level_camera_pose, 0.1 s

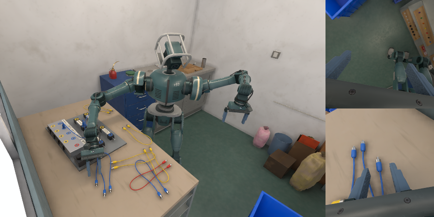R -287 772 579, 24 67 -71, -94 -1 -33, 40. L 480 575 853, 0 100 0, -100 0 4, 110. Base. Camera 817, 4 52 85, 100 -8 0
R428693395524567429406499467040 L620644463500600500400500504110 B500500500

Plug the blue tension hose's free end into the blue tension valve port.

R429695393524567430406499467025
